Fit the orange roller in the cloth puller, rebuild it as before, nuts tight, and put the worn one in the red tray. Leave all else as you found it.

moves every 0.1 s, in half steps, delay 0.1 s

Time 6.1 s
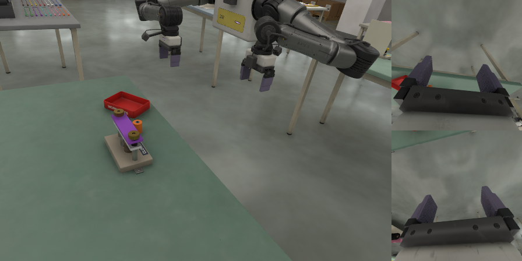C533 R483598523500600500448500586094e449560597 L563591465500600500552500414094e643560466

hold
B503500503
B511500511
B522500521
B533499531
B543498540
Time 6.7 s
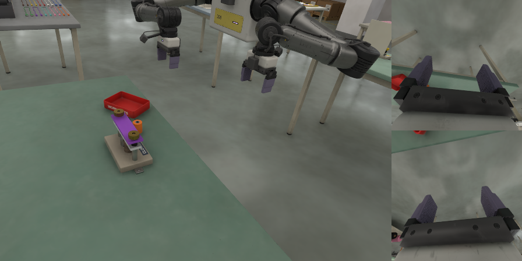C533 R481598514500600500443500582094e442560586 L563591461500600500557500418094e643560466

B552497548
B558495554
B562492558
B564488561
B564485561
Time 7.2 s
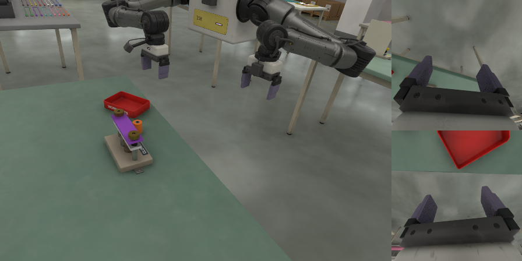C533 R471598482500600500427500569094e418560545 L562590447500600500573500431094e639560469

B561484559
B556482556
B549481550
B542482543
B533485535
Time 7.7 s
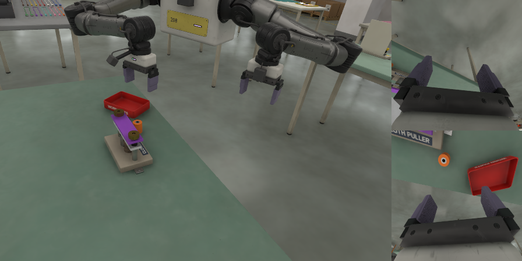C533 R463598455500600500415500553094e400560506 L560591440500600500585500447094e632560476

B523488525
B513493515
hold
hold
hold
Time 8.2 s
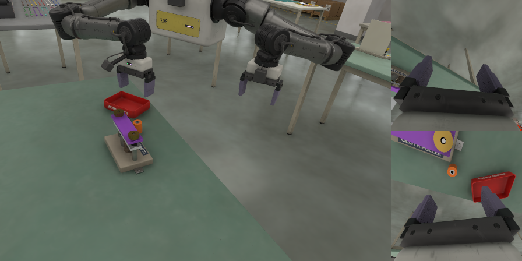C533 R463598449500600500412500548094e397560497 L561590439500600500588500452094e630560479

hold
hold
hold
hold
R496500499500510500460 L488502496500508500460
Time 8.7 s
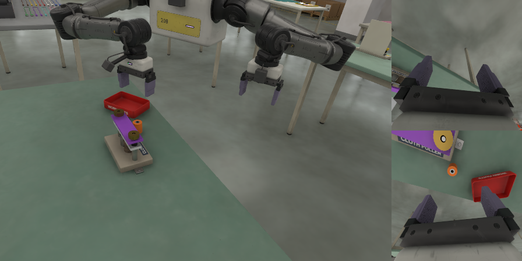C533 R463598449500600500412500548094e397560497 L561591439500600500588500452094e630560479

R490500498500518500460 L472502487500516500460
R483502495500524500460 L453502478500520500460
R477502494500526500500 L441504475500522500500
R475502494500528500460 L434504471500524502460e450344419
R472502496500530500462 L422506468500526502464e421346413
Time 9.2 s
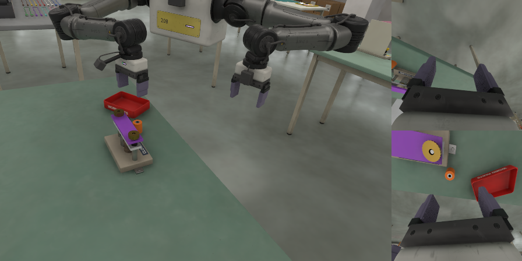C533 R458598448500600500425500567075e394561499 L548592433500600500577500436072e623532462

R468502495500530500500 L413508464500526500500e399374411
R463502492500532500500 L405508461500528502500e385412417
R463502492500534500500 L399508460500530502500e382440425
R466502495500534500500 L397510460500532502500e383464433
R470502495500532500500 L399510460500532502500
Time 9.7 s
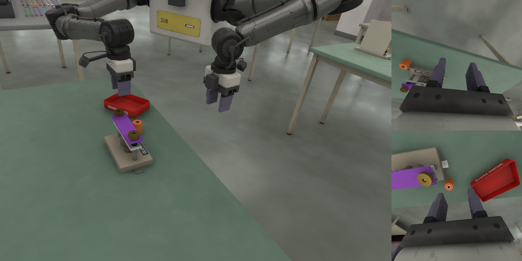C533 R449599447500600500449500586046e390562502 L522594422501600500557500418045e592509441

R478502497500528500500 L399508460500530502500
R488502498500522500500 L399508460500530500500
R496500499500512500500 L399510458500530500500
L399510458500530502500
R500500500 L401508460500526502500
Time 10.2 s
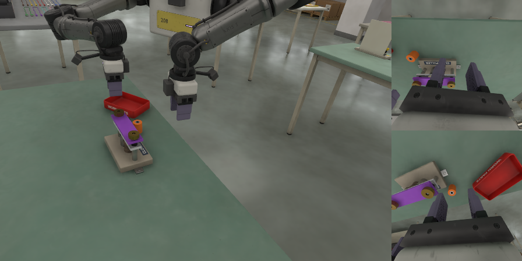C533 R446599446500600500464500593046e388563503 L495597411500600500531500405045e562509430

L413506464500518502500
L449502478500510502500
hold
hold
L502500500
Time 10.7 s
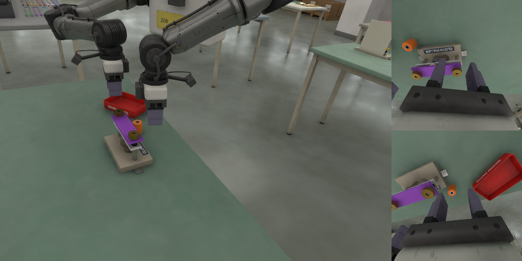C533 R446599446500600500464500593046e388563503 L483597406500600500523500403045e551512428

hold
hold
L513496506
L530492513
L557486521500500498500
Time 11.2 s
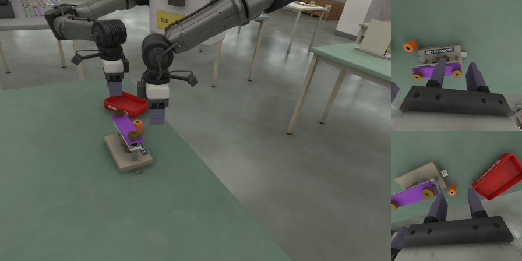C533 R446599446500600500464500593046e388563503 L486596407499600500523500403045e555510428

L578480530
L587478536
L587478538500500500500
L586476536
L587476536
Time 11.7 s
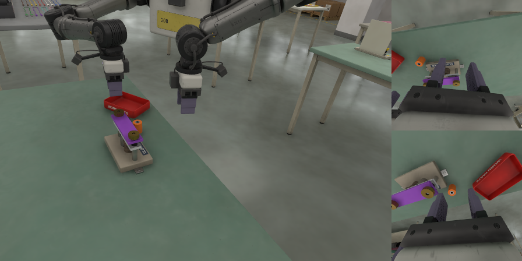C533 R446599446500600500464500593046e388563503 L509590417500600500523500403045e578506436

L587478536
L587478536
L588476534
L588476534
L587478536
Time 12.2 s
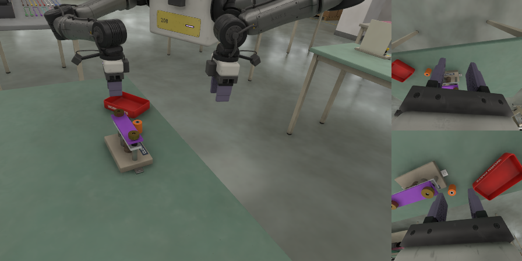C533 R446599446500600500464500593046e388563504 L533584426500600500523500403045e607511450

L587478536
L586478534
L578480532
L557486525
L536492514
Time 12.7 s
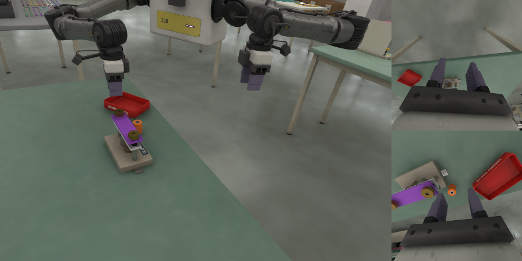C533 R446599446500600500464500593046e388563503 L553578436499600500522500403045e627547469

L519496505
hold
hold
hold
hold
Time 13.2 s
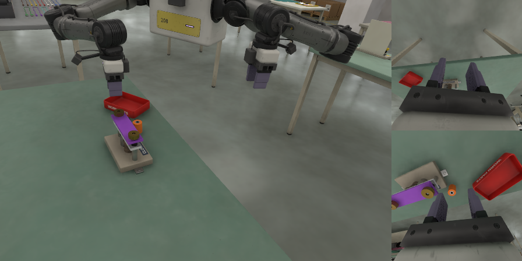C533 R446599446500600500464500593046e388563503 L556578436500600500523500403045e627551470

L502500498
L503502496500498500500
L501506496502496502500
L499508494501494504500
L498510490501494504500e498516500
L498514488503492507500e494524499
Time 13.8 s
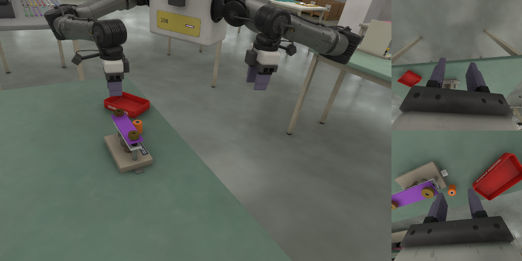C533 R446599446500600500464500593046e388563503 L556579435498600501526501403045e627553471

L496516485505492507500e494530499
L493520483505490507500e490534496
L487522482505490509500e487538494
L483526481507492509500e483540491
L479528479507492509500e476542486
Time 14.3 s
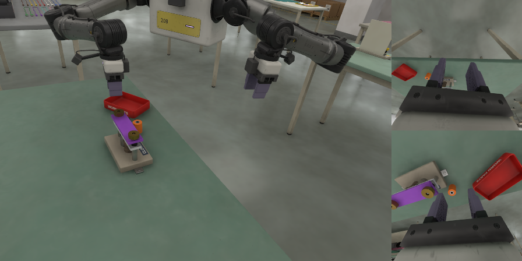C533 R446599446500600500464500593046e388563503 L553585430491599505534508406045e624563469

L471528475507492509500e474544484
L463528476507494509500e469544479
L455528475507496509500e464542474
L449528474507496507500
L441526475507498507500
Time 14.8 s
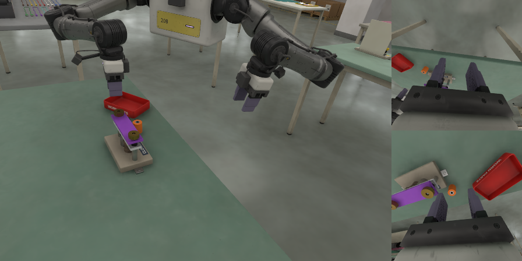C533 R446599446500600500464500593046e388563503 L544593424482598511538518409045e614574462

L435522476505500507500e445530461
L427518474505502505500e442522457
L425514476504504503500e437514452
L421510477502506500500e435508451
L420504479498508498500e433500451
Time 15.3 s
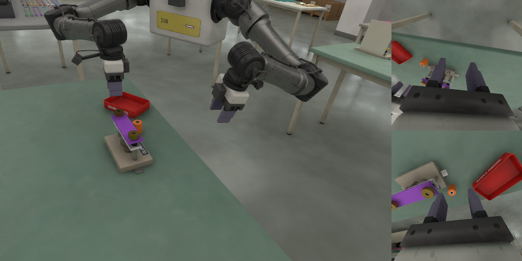C533 R446599446500600500464500593046e388563503 L525598417479596517535524410045e597580450

L420498479497508495500e430494453
L422494482497508495500e430484453
L424490484495508495500e434478455
R500500500 L429486485493508493500e435474460
L435484486491508491500e439470462
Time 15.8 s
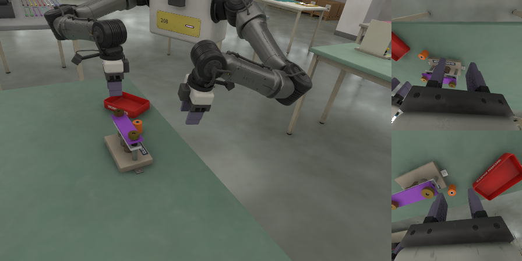C533 R446599446500600500464500593046e388563503 L503597412485598515529519406045e578576438

L441482487491506491500e444466467
L447482488491506493500e450466472
L454482487489506492500e453468476
L461482488489504492500e459468479
L467482491491504493500e466468483
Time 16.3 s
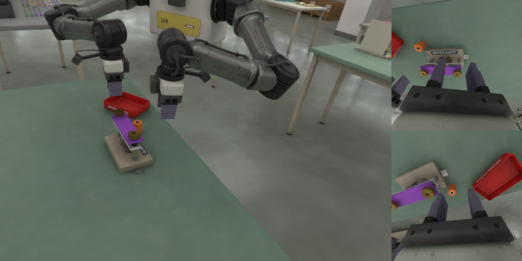C533 R446599446500600500464500593046e388563503 L488592408494600507525508403045e564567430

L473484492491502493500e472474487
L479488495493502495500e477478490
L486492496494502497500e485482494
L492494497496500497500e492490497
L494496497e494492497
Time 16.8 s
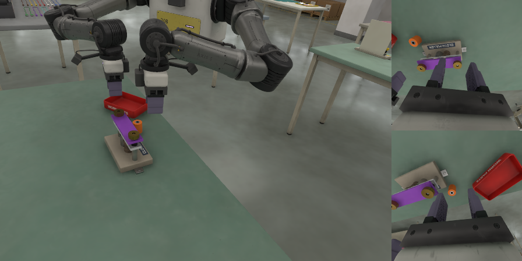C533 R446599446500600500464500593046e388563503 L482588406500600500523500403045e559561428

Le498500500
hold
hold
hold
L494508499e496494497
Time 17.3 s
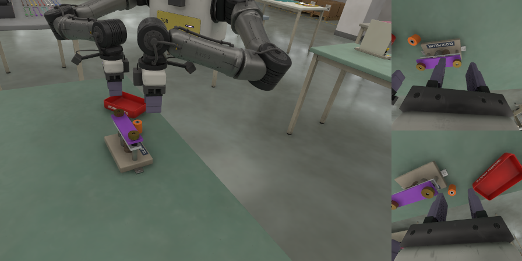C533 R446599446500600500464500593046e388563503 L482588406500600500523500403045e558561427

L487516494e490492496
L476530488500502500500e480494497
L464544484e470506499
L458552481e459518502
L460550484e459516502
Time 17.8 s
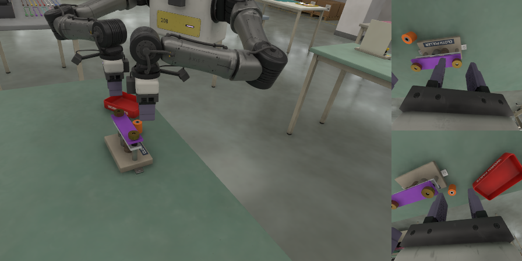C533 R446599446500600500464500593046e388563503 L475596403500600500522500403045e552562427

L472536487e469510501
L483522491
L493510495
hold
hold
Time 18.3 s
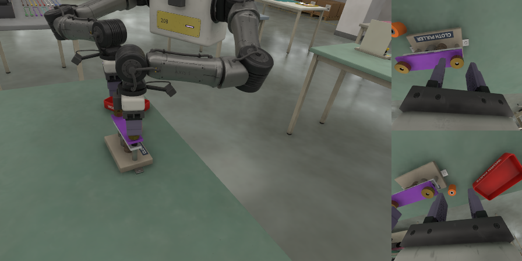C533 R446599446500600500464500593046e388563503 L470603401500600500522500403045e547563427

hold
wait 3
L500508500
L500518500
L500526500
L500528500
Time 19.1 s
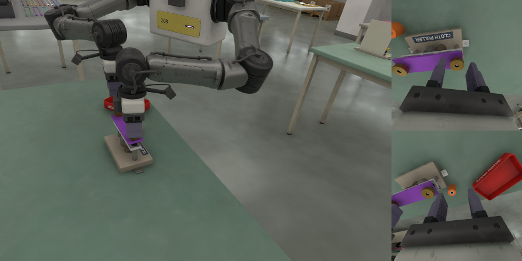C533 R446599446500600500464500593046e388563503 L470607401500600500522500403045e547565428

L500524500
L500516500
hold
hold
L500500500500500500460
L500500500500500500460
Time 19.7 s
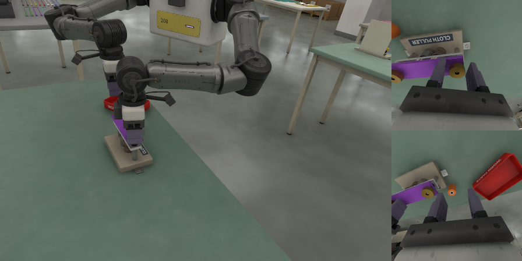C533 R446599446500600500464500593046e388563503 L470610401500600500522500403045e547567428

L500500500500500500460
L500500500500500500461
hold
hold
hold
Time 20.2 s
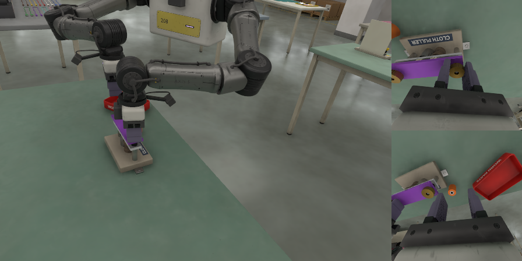C533 R446599446500600500464500593046e388563503 L470610400500600500522500402028e547567428

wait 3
L500500502500452500500
L500500502500406500500
L500500500502392500500
L500500500502392500500
L500500500502392500500e497512504
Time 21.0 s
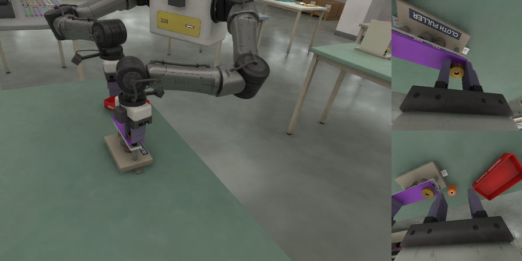C533 R446599446500600500464500593046e388563503 L470610401500600500583500444027e546570430

L500500500500398500500
L500500500500436500500
hold
hold
L502500498500500500500
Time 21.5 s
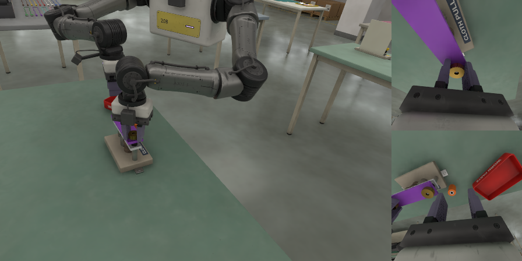C533 R446599446500600500464500593046e388563503 L470610401500600500599500490027e545572430

hold
hold
L502500500500500500510
L502500500500500500505
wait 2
L500500500
hold
L494500499
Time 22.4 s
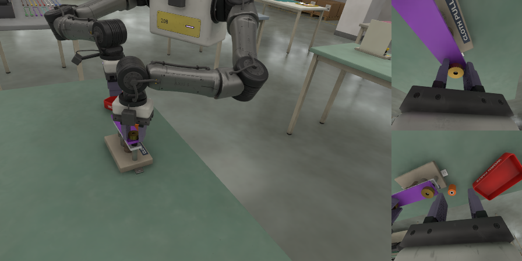C533 R446599446500600500464500593046e388563503 L470610401500600500599500490032e546572430

L490500500
L490498515
L496498536
L504500541
L512500524
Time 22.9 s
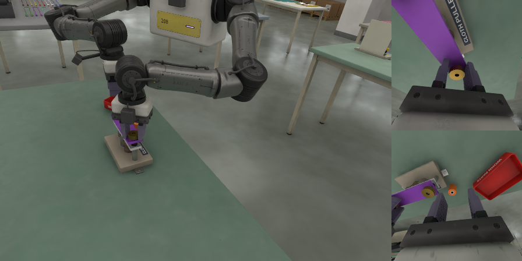C533 R446599446500600500464500593046e388563503 L470610405500600500599500490032e547573431

L515500480
L508498426
L495498418
L487498455
L488498514
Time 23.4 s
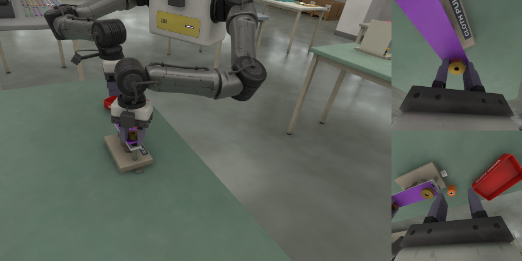C533 R445599446500600500464500593046e388563503 L469610395500600500599500490032e542571430

L495502572e519514505
L508502578e534514505
L516502543e530508503
L514502486
L507498428
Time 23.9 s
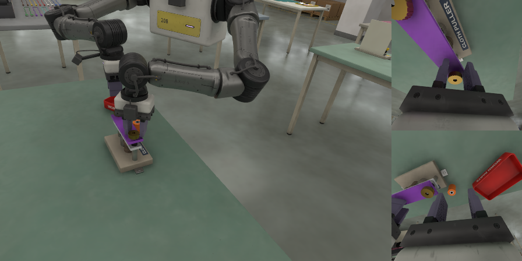C533 R446599446500600500464500593046e388563503 L471610406500600500599500489032e548573430

L494496420
L485498455
L486498514
L493500572500500500500
L506502580
